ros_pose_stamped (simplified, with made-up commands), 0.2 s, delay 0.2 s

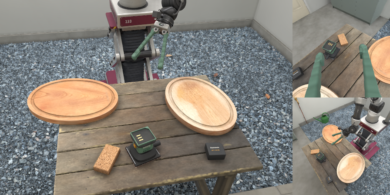R 617 -71 312, 53 -54 -65, -66 -74 7, 96. Camera 1441 -301 856, -74 21 -65, 25 97 2
pose: {position: {x: 0.6166, y: -0.0710, z: 0.3122}, orientation: {x: 0.854, y: -0.309, z: 0.377, w: 0.180}}
gripper: {position: 0.0960}

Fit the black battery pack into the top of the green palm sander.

pose: {position: {x: 0.6760, y: 0.0084, z: 0.2857}, orientation: {x: 0.885, y: -0.235, z: 0.380, w: 0.130}}
gripper: {position: 0.0930}
